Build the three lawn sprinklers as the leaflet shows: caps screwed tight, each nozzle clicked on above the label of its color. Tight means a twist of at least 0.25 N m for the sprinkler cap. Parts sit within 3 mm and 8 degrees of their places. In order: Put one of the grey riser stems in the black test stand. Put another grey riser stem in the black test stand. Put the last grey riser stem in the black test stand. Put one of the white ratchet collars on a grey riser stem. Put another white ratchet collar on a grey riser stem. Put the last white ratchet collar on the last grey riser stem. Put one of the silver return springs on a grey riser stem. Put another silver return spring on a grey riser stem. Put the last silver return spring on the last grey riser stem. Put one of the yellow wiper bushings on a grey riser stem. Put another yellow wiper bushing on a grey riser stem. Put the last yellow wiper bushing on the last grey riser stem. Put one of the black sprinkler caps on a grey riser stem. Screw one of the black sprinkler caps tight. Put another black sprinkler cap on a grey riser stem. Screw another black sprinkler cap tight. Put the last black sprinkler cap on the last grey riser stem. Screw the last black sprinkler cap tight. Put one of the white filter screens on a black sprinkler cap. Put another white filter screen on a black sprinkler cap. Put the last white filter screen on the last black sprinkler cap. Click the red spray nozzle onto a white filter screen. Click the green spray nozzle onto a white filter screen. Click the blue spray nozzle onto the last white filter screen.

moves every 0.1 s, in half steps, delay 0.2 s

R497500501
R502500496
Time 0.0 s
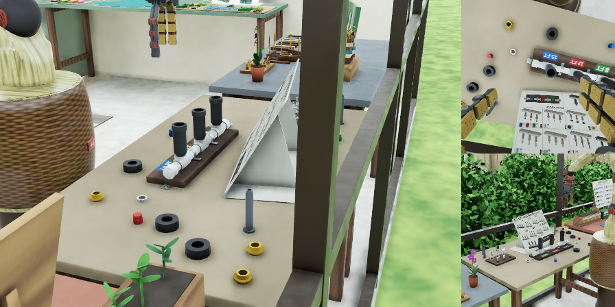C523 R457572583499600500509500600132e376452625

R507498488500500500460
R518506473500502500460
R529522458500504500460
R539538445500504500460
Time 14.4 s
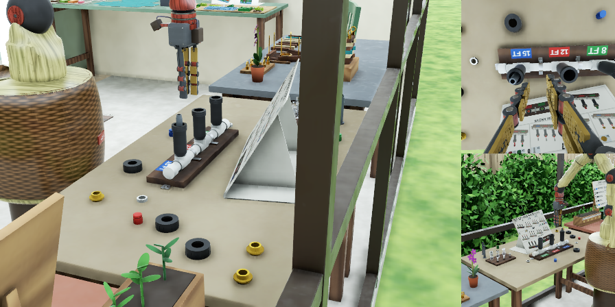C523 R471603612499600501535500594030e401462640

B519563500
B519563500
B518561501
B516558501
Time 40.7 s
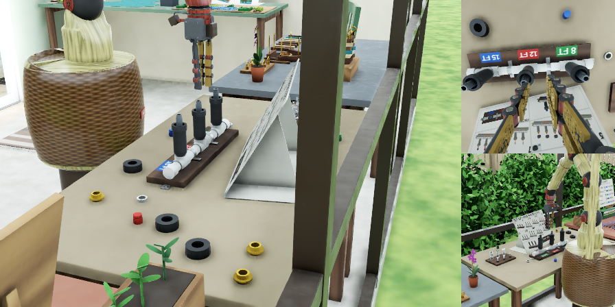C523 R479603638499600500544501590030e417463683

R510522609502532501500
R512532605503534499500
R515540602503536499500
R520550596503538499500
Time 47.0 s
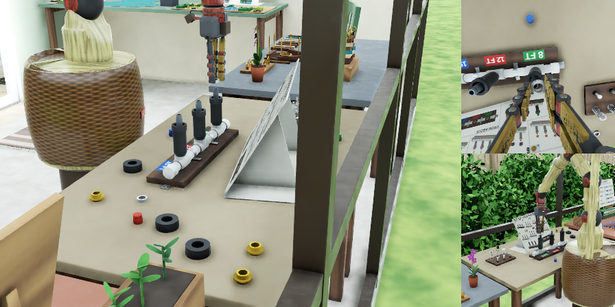C523 R487607655498600501536500593024e422464689

hold
hold
R498512499
R498520499500498500500
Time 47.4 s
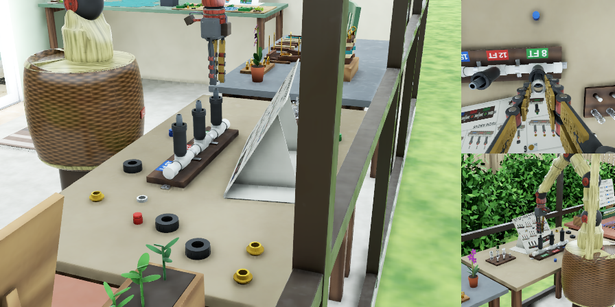C523 R487608655499600500536500593024e423464688

R498520499
R500514500
R497512501
R497512501
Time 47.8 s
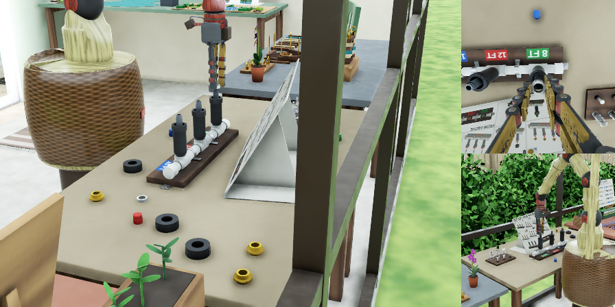C523 R487612655499600500535500594024e425465687

R497510501
R500510500
R500510500
R497510501
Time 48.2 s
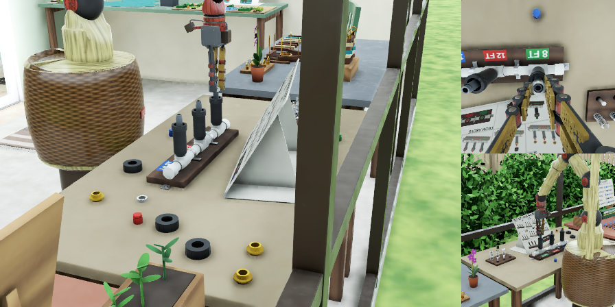C523 R487614655499600500535500594024e426466686

hold
hold
hold
R498510499
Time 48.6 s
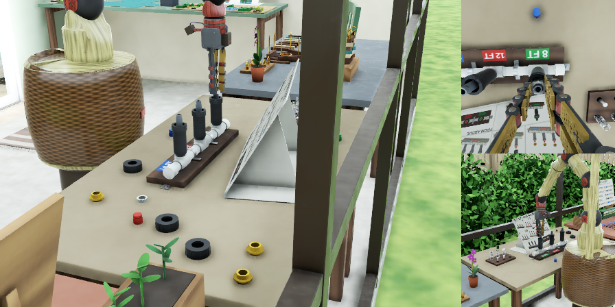C523 R487615655499600500535500594024e426467686

R498518499
R499518502
R499512502
R497508501
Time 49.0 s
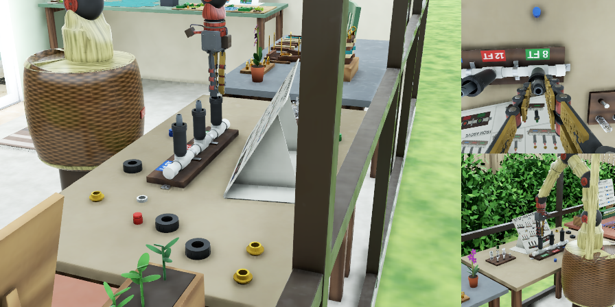C523 R487617655499600500535500594024e428468685

hold
hold
hold
R497500501500500500515
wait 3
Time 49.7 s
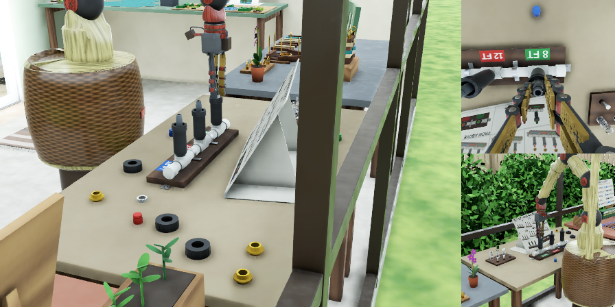C523 R487618655499600500535500594024e428468685

hold
hold
hold
hold
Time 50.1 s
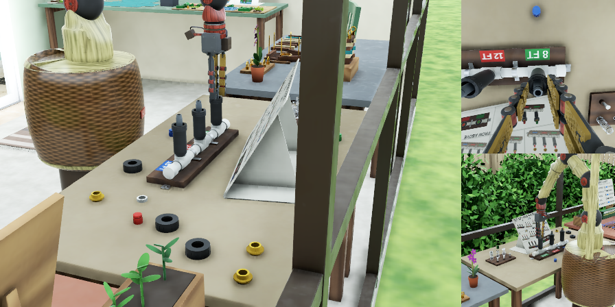C523 R487618655499600500535500594039e428468685

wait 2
R498486499
R500470500
R504448502
R513438506500500500503
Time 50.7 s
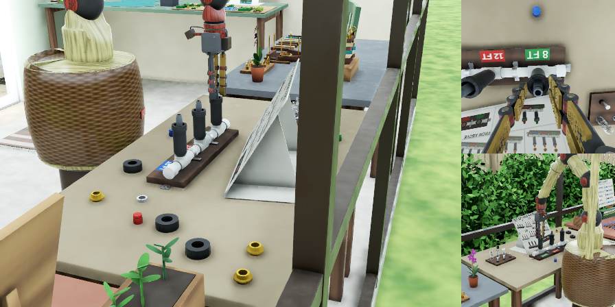C523 R487615655499600500535500594039e427467686

R545446517
R577466529
R595492538
R596510545
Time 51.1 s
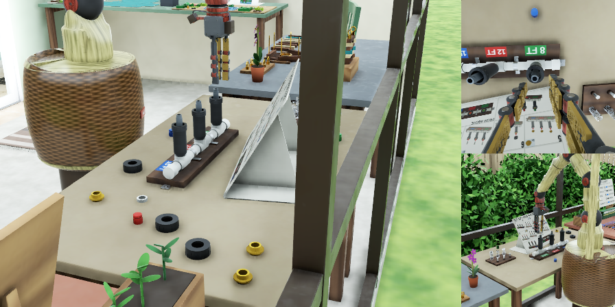C523 R497604658499600500535500594041e426465689

R592522550
R591526552
R588532553
R586536552
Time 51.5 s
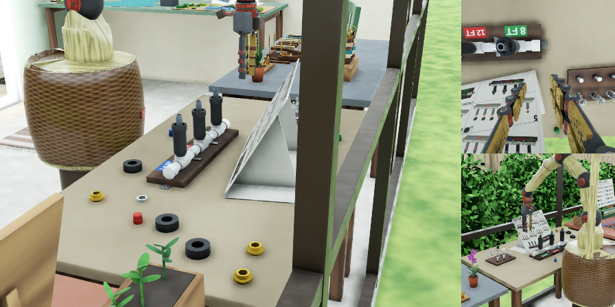C523 R517607668498600500535501593042e441472692

R585540551
R585542550
R588546544
R590548539
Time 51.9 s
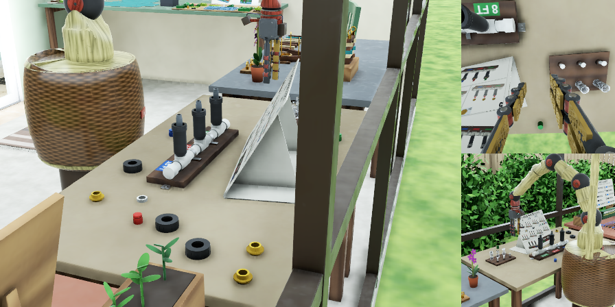C523 R536615679498600500535501594042e456483695

R591552526
R591554515
R591556502
R591558491
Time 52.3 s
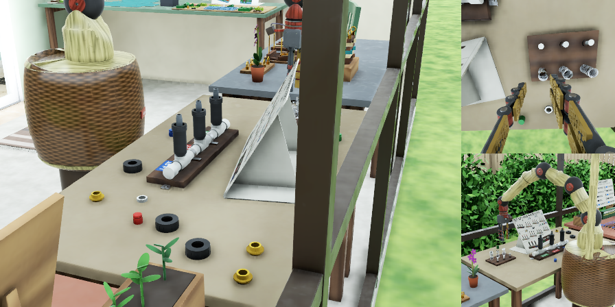C523 R556626685498600500535501593042e471499698

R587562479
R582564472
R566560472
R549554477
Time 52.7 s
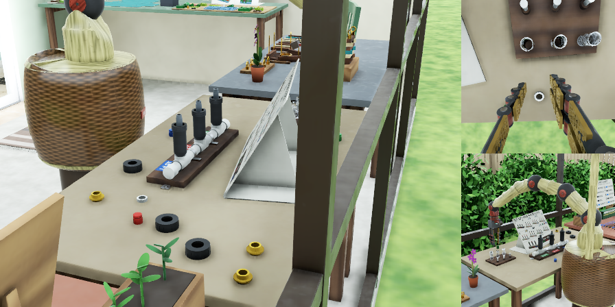C523 R575638682497600500535501593042e484522695

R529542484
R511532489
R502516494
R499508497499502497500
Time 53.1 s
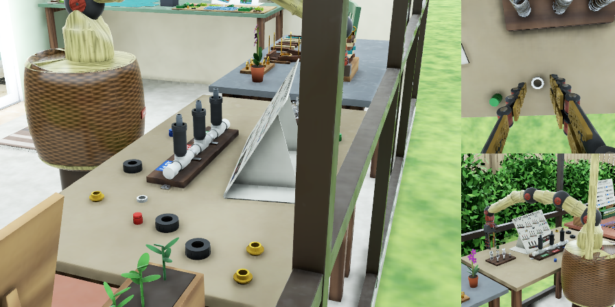C523 R583647679498600500535501594042e489536694

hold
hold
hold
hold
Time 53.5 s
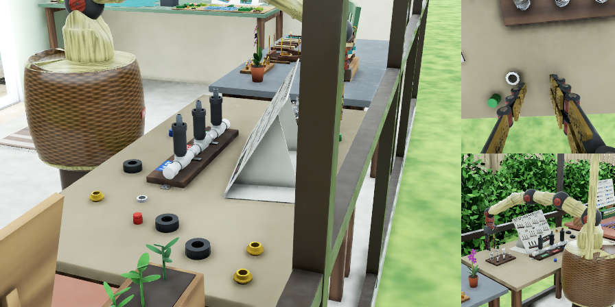C523 R583648679499600500536501593042e489537694

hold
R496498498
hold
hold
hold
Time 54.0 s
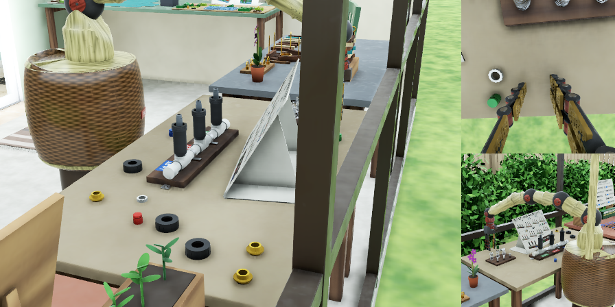C523 R583648678499600500536501593042e489536693

R494492498
R491484492
R484482476
R475488461
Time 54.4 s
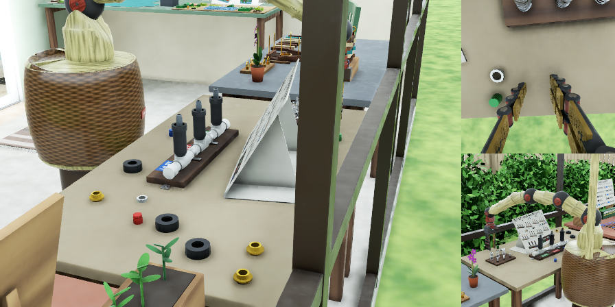C523 R582647678499600500536501593042e488534693

R464498448
R460504441
R464508448
R471510457
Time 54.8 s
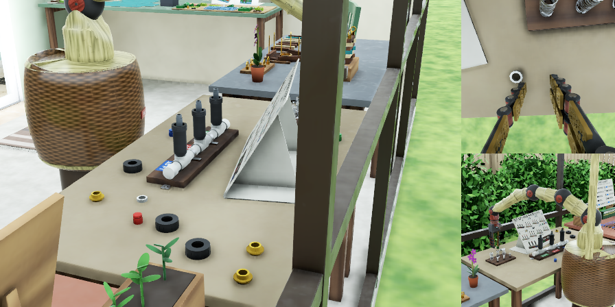C523 R575646666499600500536500593042e485528688

R481512472
R487514484
R493510495
hold
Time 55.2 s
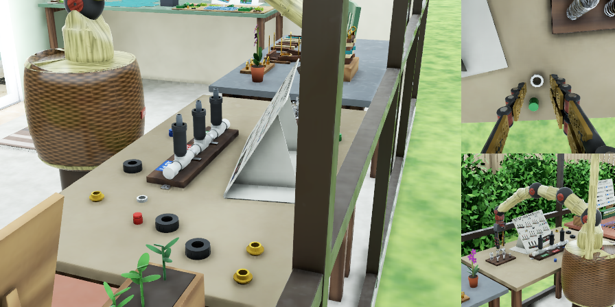C523 R571648661499600500536500593042e483527684

hold
R497500501
hold
R497506501
R497514501
R497522501500498500500
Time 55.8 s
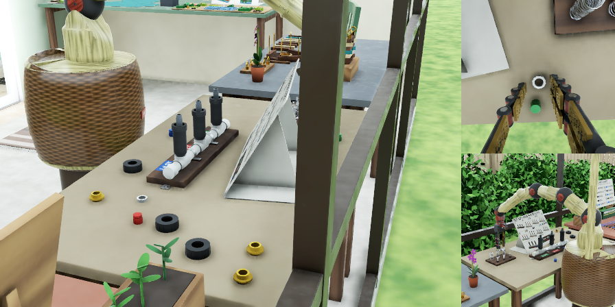C523 R571648661499600500536501593042e483528684

R497526501
R500524500
R500516500
R497510501
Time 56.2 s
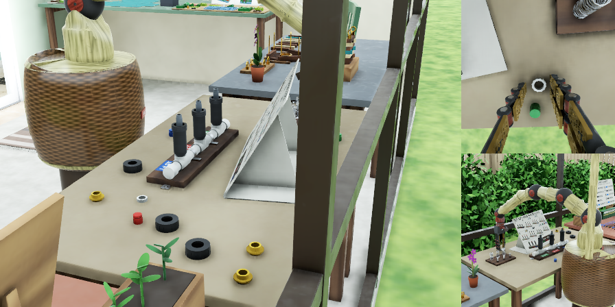C523 R571653661499600500535501594042e484531684

hold
hold
hold
R498500499500500500475
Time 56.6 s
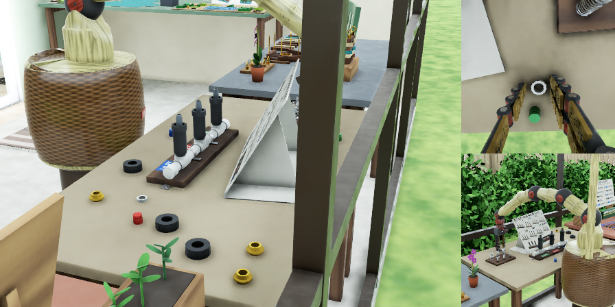C523 R571655661499600500535501594042e484532684

hold
hold
hold
hold
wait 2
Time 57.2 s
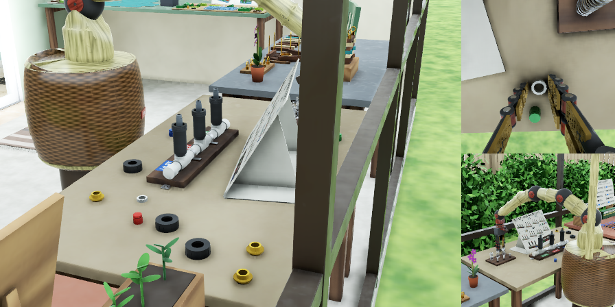C523 R571655661499600500535501594027e485532683

hold
hold
R497500501500500500490
hold
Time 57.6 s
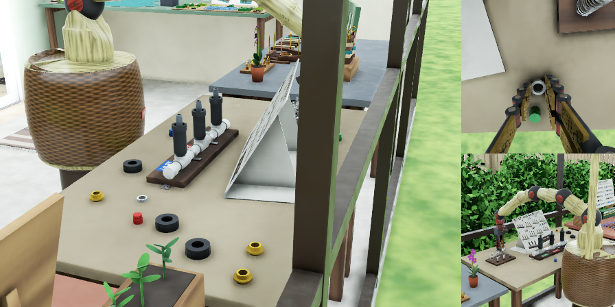C523 R571655661499600500535501594024e485532683

hold
hold
hold
hold
hold
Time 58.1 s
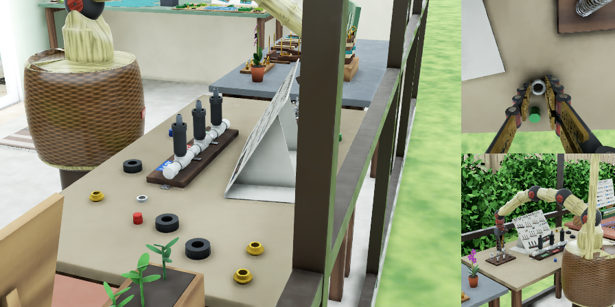C523 R571655661499600500535501594024e485532683

R497484501
R497466503
R492444508
R484434517
R473420532
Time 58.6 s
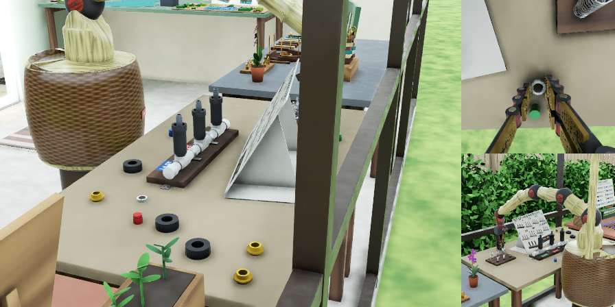C523 R571650661499600500535501594024e483526684

R459416545
R445414546
R439414541
R429418528
